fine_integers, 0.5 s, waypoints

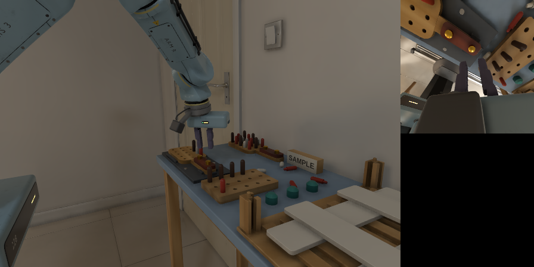R 603 53 95, 13 13 -98, 72 -69 1, 19. Base. Camera 342 -553 278, 38 90 -23, 92 -40 -4
60271,5310,9490,-28203,-12023,-2651,1899,0,0,0

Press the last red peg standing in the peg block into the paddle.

58312,-7709,8278,-28921,-12331,-137,1899,-2,-1,1
